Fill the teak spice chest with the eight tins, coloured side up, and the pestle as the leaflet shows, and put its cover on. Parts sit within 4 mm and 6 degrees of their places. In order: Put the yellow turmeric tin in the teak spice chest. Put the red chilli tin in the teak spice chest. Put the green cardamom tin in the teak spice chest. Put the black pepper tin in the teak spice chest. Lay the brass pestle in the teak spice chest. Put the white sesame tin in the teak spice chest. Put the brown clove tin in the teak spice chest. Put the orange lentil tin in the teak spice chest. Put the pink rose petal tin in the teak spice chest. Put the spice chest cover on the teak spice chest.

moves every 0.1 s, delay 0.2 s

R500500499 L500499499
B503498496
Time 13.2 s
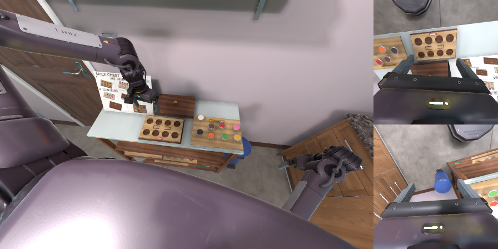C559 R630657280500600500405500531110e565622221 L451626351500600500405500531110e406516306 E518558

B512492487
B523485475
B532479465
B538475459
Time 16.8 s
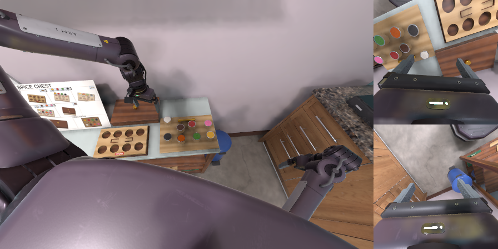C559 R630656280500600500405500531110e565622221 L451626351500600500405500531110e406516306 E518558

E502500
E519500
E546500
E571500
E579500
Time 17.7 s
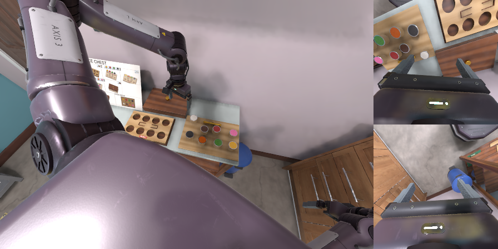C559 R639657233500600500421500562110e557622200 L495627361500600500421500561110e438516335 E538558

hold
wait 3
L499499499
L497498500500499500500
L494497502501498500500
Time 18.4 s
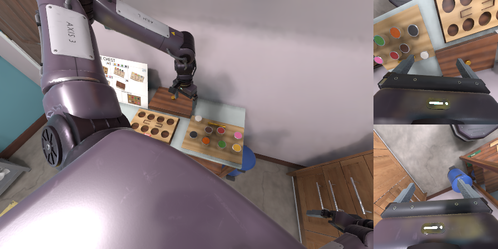C559 R639657229500600500423500564110e556622198 L499627362500600500423500564110e441516337 E540558

L490497505501497500500
L486496507501496500500
L483495509502494501500
L479495509502492501500
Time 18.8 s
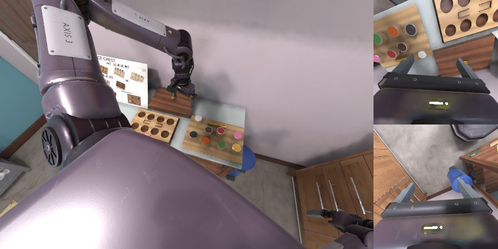C559 R638657229500600500423500564110e556622198 L496626364500600500421500561110e439516336 E540558

L477495509501492500500
L475495509501491499500e482501492
L474497508501489498500
L475499506500488498500
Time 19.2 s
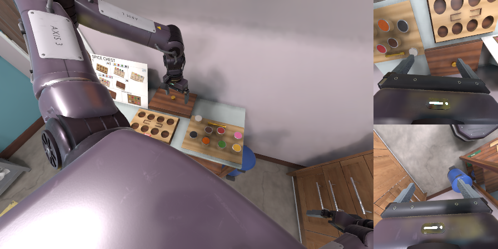C559 R639657229500600500423500564110e556622198 L487624368500600502414499552110e431517334 E540558

L476502504499488497500
L478505502498487495500e477515491
L482508499497487493500e479518491
L487512496496487492500e479522491
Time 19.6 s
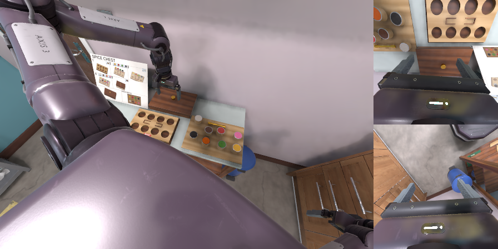C559 R639657229500600500423500564110e556622198 L476624371504600502406503535110e421522330 E540558

L492516492495488492500e481527492
L499519489494489491500e484531493
L508521485493490491500e488535495
L517522481492492490500e491539496
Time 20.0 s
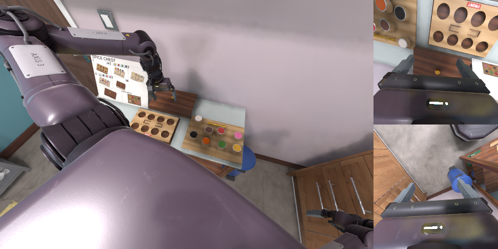C559 R639657229500600500423500564110e556622198 L472630370515599497403515518110e411532325 E540558

L526523478491494489500
L536522476490496489500
L544521473490498489500e510547505
L554517471490500489500e517542507
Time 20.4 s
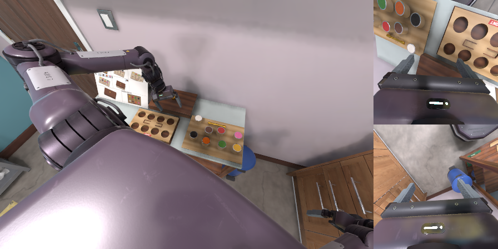C559 R639656229500600500423500564110e556622198 L481641362533593486406534501110e407547323 E540558

L561512469491503489500e524540510
L565508466491505490500e530537512
L569502463492507491500e536532514
L570497461493509491500e541526516
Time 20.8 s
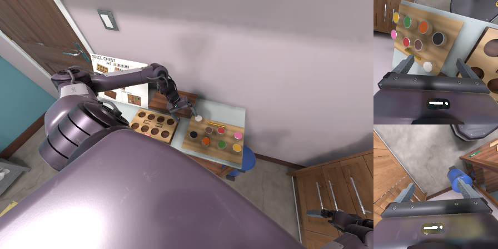C559 R639657229500600500423500564110e556622198 L502648351546585473412547496110e414567326 E540558

L568493459495511493500e546520516
L564490457497512495500e550514516
L559489456498514496500e552506516
L551489456500515498500e554499515
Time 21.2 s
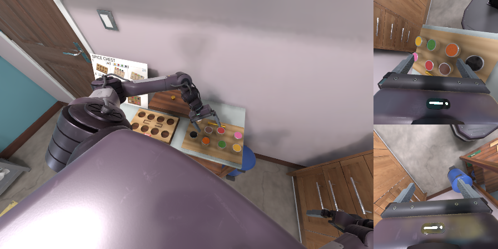C559 R639657229500600500423500564110e556622198 L537647331551574456419558504110e431579333 E540558

L544489457502515499500e555493513
L536492460504515501500e554487510
L529494465507515503500e552483507
L522496471509515504500e553477505
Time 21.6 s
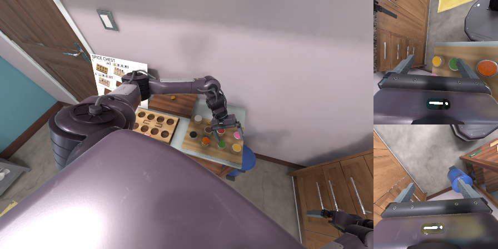C559 R638657228500600500423500564110e555622198 L558643312541573445423560523110e454579339 E540558

L516498477510514504500e548474502
L512499485512513505500e544472498
L509500492513511505500e542471495
L506500498514510505500e537469493
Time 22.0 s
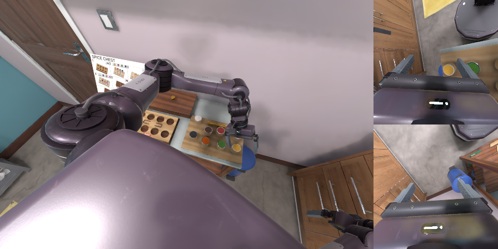C559 R638657228500600500423500564110e555622198 L568642300524583449428550548110e476569342 E540558

L504499504514509505500e534470491
L503499509514508504500e531472490
L502498512514507504500e527473488
L502496515514505503500e522475488
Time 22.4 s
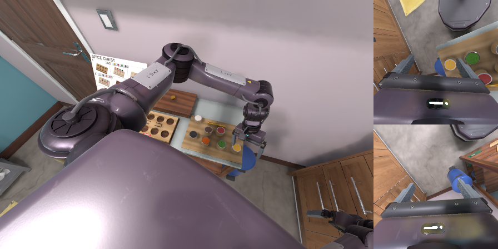C559 R638656229500600500423500564110e555622198 L571642301510593466433532567110e493556339 E540558

L502495516513504503500e520477487
L501495516512503503500e517480488
L501495516511503502500e513482489
L501494514509503501500e511485490
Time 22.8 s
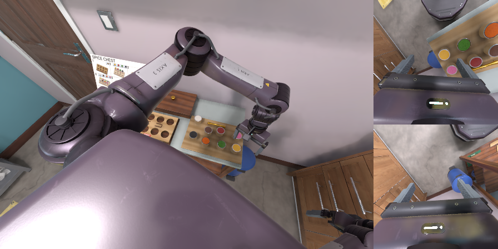C559 R638657229500600500423500564110e555621198 L573641308503599485437514577110e502544334 E540558

L500495511507502501500e509491492
L499495509505501501500e507491493
L499497506503500501500
L499498503502500500500
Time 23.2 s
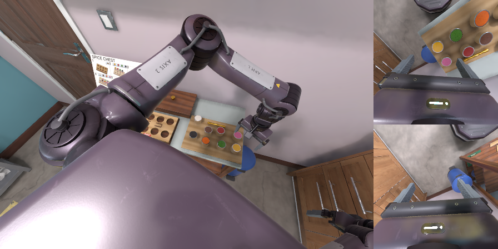C559 R638657229500600500423500564110e555622198 L573639313500600498440502580110e507538330 E540558

hold
hold
hold
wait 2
L497499499
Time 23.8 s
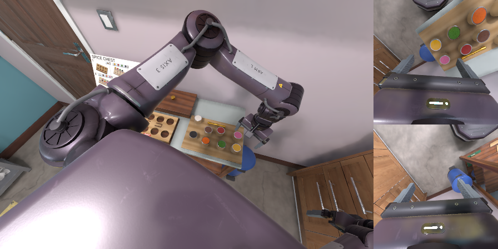C559 R638657229500600500423500564110e555622198 L574638315500600500440500580110e508536329 E540558

hold
hold
hold
L499507499500500500460
L499517500500500500460
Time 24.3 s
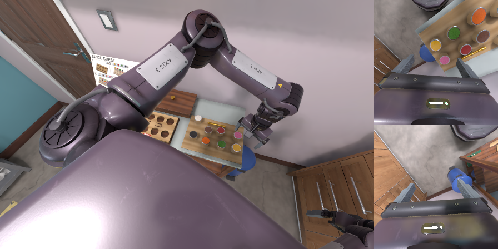C559 R638657229500600500423500564110e555622198 L573638315500600500440500580110e507536329 E540558

L498530500500500500460
L498539500
L499541500
L499538500501501499467e505532495
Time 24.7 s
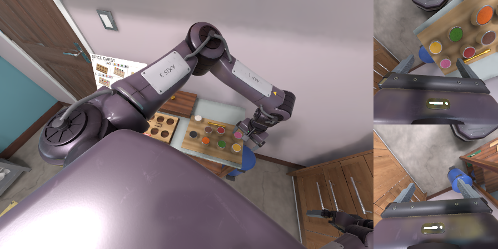C559 R638657229500600500423500564110e555622198 L573648314499600500440500580105e509541329 E540558

L498528500e503525496
L498517500500500500500e503513495
L498507500
L498502499
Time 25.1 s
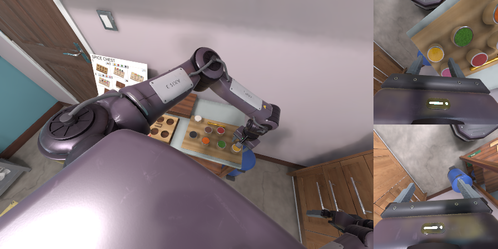C559 R638657229500600500423500564110e555622198 L573664315500600500441500581065e511553327 E540558

hold
hold
L498507499
L498515498
L497517498500500499500
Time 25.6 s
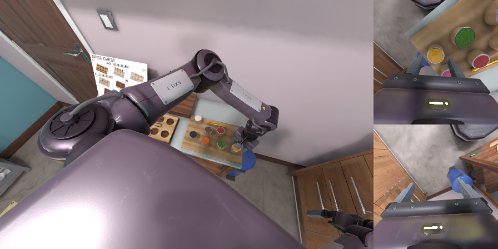C559 R638657229500600500423500564110e555622198 L573665315500600500441500581065e512554326 E540558

L498514499e498518498
L498508499
hold
hold
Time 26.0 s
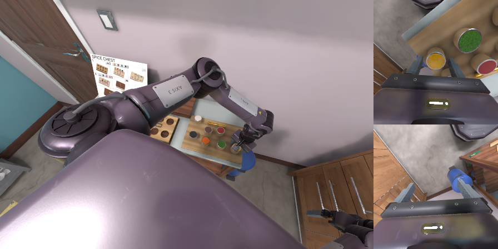C559 R638657229500600500423500564110e555622198 L573672314500600500441500581065e512560325 E540558

L499499500500500500476
hold
hold
hold
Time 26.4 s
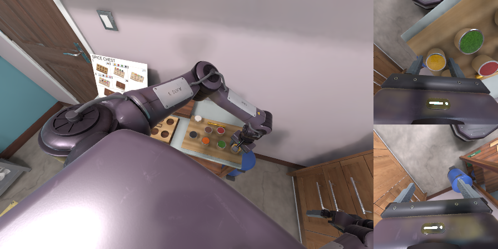C559 R638657229500600500423500564110e555622198 L573673314500600500441500580065e511561325 E540558

hold
hold
hold
hold
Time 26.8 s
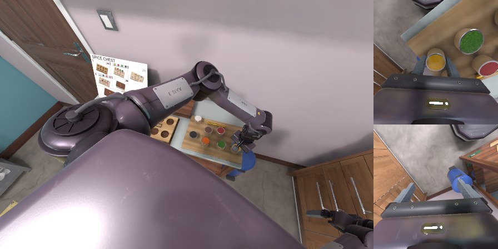C559 R638657229500600500423500564110e555622198 L573673314500600500441500581049e511561325 E540558

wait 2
L498490500500500500490
L498480500
L497473500
L493470501
L481473507
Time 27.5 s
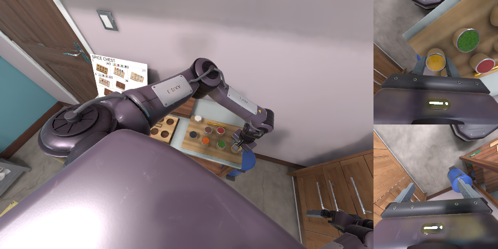C559 R638657229500600500423500564110e555622198 L573670314500600500441500580049e510559326 E540558

L469479512e475484521
L460488516e468487523
Re503500501 L453494519e462489522
L450497519e458491520
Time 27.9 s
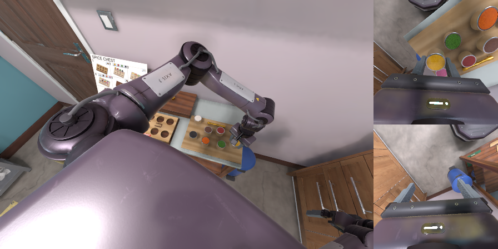C559 R638657229500600500423500564110e555622198 L565657317500600500441500581049e502551334 E540558

L450498520e457493518
L449500519e455495514
L451499519e454495511
L451500519e451502508
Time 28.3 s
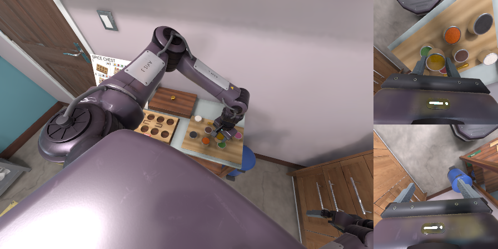C559 R638657228500600500423500564110e555622198 L544656325500600500441500581049e483547343 E540558

L451500519e449505504
L450500520e450501500
L450499520
L451499519e449504492
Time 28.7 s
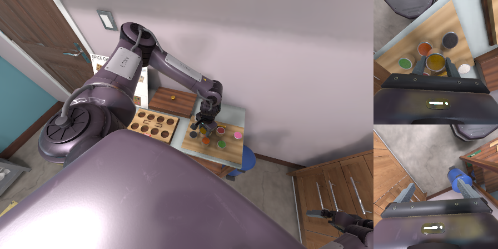C559 R638657228500600500423500564110e555622198 L523656334500600500441500581049e461547347 E540558

L451500518
L451500519
L452499519
L451499519
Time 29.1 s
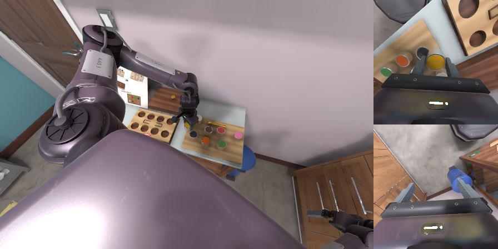C559 R638656228500600500423500564110e556622198 L501655343501600500441500581049e437547343 E540558

L451500519
L451500518
L451499518
L451499519
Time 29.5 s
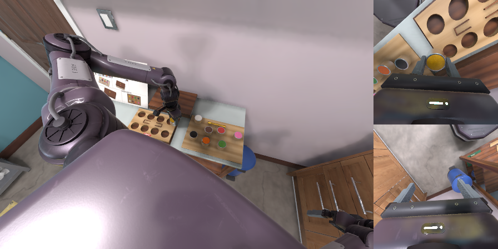C559 R639656229500600500423500564110e556622198 L480655352501600500441500581049e418548333 E540558

L452499519
L452499519
L452499519
L452500518
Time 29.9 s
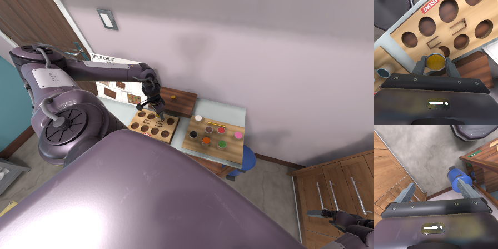C559 R639656229500600500423500564110e556622198 L458655361501600500441500581049e406550322 E540558

L453501518
L456503517
L461506515
L473511510
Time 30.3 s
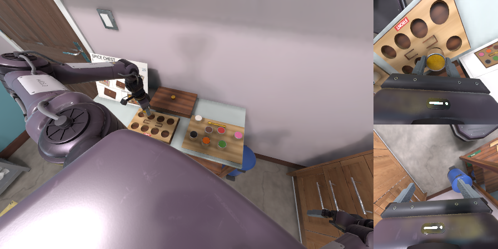C559 R639656229500600500423500564110e557622198 L436656370501600500441500581049e401550316 E540558

L485515505
L494515502
L499512499
L500506498
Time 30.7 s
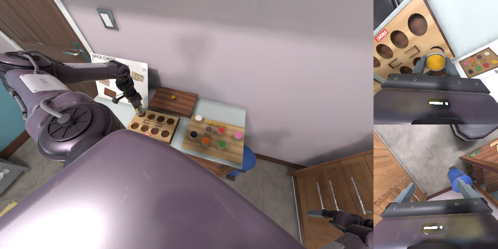C559 R639656229500600500423500564110e557622198 L425660375501600500441500581049e402550317 E540558

hold
hold
hold
hold
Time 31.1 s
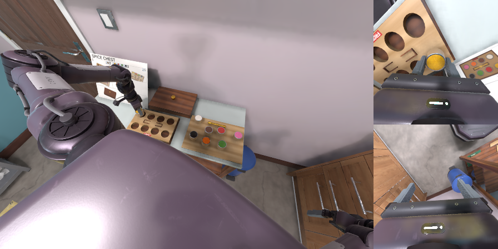C559 R639656229500600500423500564110e557622198 L423665376500600500441500581049e403550319 E540558

hold
L501499499
L502498499
L502498498
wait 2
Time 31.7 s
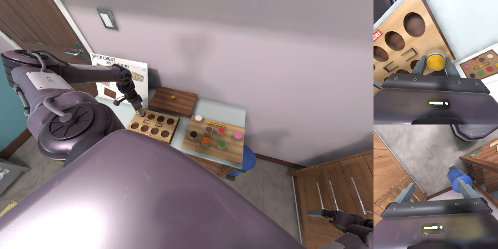C559 R639656229500600500423500564110e557622198 L424665376500600500441500581049e403550319 E540558

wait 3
L501502501
L502505502
L502508501
L500510499
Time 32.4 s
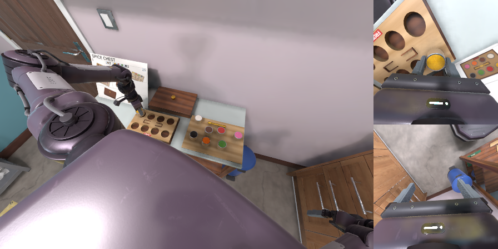C559 R639656229500600500423500564110e557622198 L424665376500600500441500581049e404550320 E540558

L500509499
L500506499500500500513
L500503498
hold
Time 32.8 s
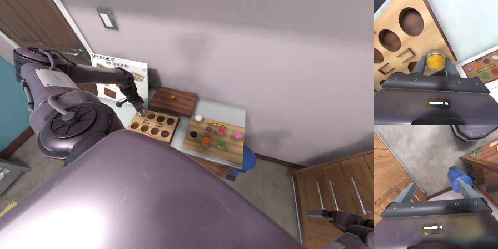C559 R639656229500600500423500564110e557622198 L425670377500600500441500581049e406550323 E540558

hold
hold
hold
hold
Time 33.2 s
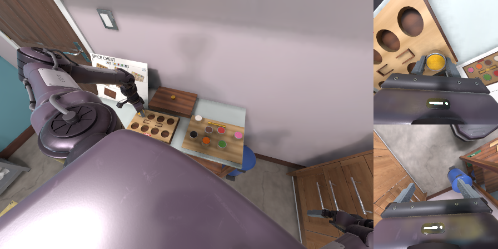C559 R639656229500600500423500564110e557622198 L425671376500600500441500581058e407551323 E540558

hold
L500490499
L501482499500500500503
L504479497
L510481495e496495495
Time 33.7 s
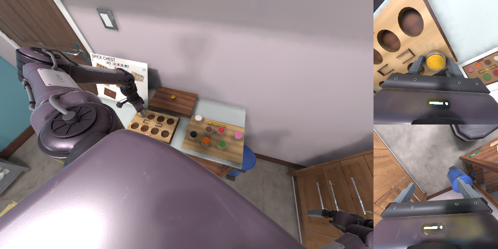C559 R639656229500600500423500564110e557622198 L425670376500600500441500581062e406550322 E540558

L525485492
L538489490
L546493488
L549496486
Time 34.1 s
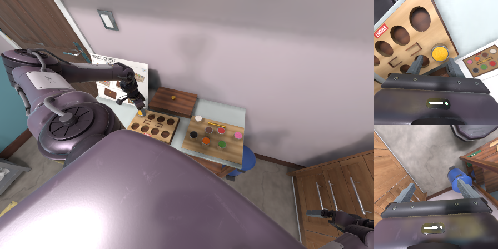C559 R639657229500600500423500564110e557622198 L430663375501600500441500580065e404550320 E540558

L549498485
L550499485
L550499485
L550499485
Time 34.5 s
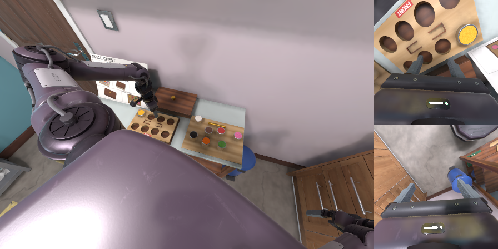C559 R639657229500600500423500564110e556622198 L451661369500600500441500580065e408550325 E540558

L551499486
L550499486
L549499486
L550499486
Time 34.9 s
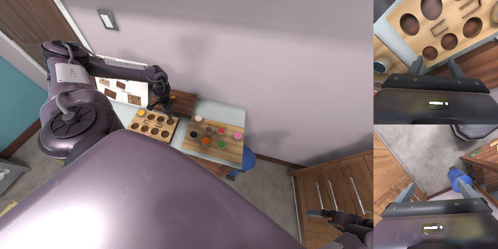C559 R639657229500600500423500564110e556622198 L474661363500600500441500580065e419551333 E540558

L550499485
L550499486
L550499486e544504513
L549499486e547502511
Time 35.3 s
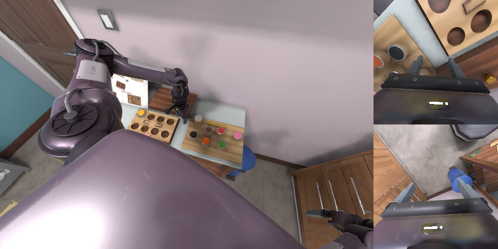C559 R639657229500600500423500564110e556622198 L493661358500600500441500580065e434554341 E540558

L550498486
L550498486501499500500
L549499486
L549500486
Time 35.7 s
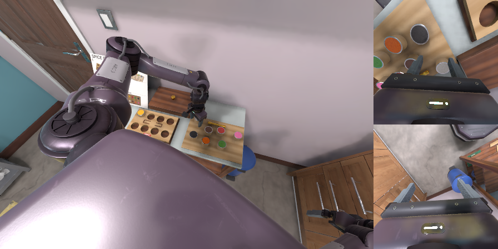C559 R638656228500600500423500564110e556622198 L518660351500600500441500580065e453555346 E540558

L549500486
L546501487e547505490
L539505489e541505488
L530508491
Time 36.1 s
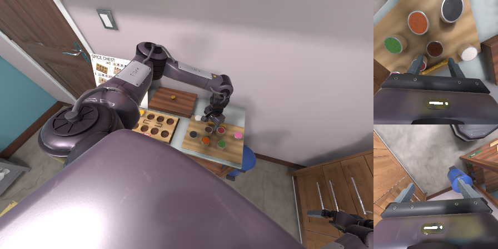C559 R638656228500600500423500564110e555622198 L540660346500600500440500580065e474558345 E540558

L516510494
L505509498
L499506500
hold
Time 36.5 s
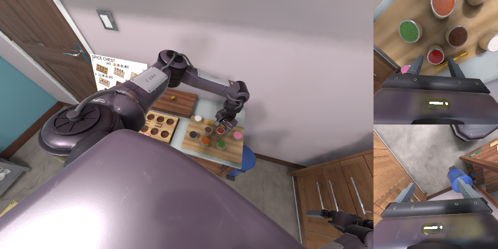C559 R638657228500600500423500564110e555622198 L554664342500600500440500580065e487562340 E540558

hold
hold
hold
hold
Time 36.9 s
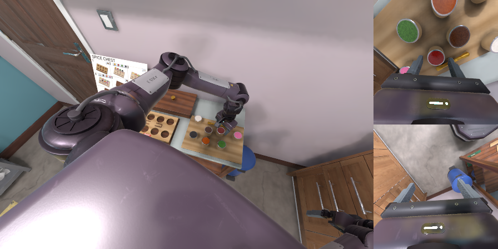C559 R638657228500600500423500564110e555622198 L554666342500600500440500580065e488563340 E540558

L498499500
L497499500
hold
hold
hold
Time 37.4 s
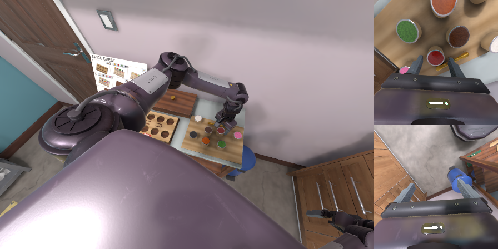C559 R638657228500600500423500564110e555622198 L554666342500600500440500580065e488563340 E540558

L499507500
L499513500
L499514500
L499512500
L499507500
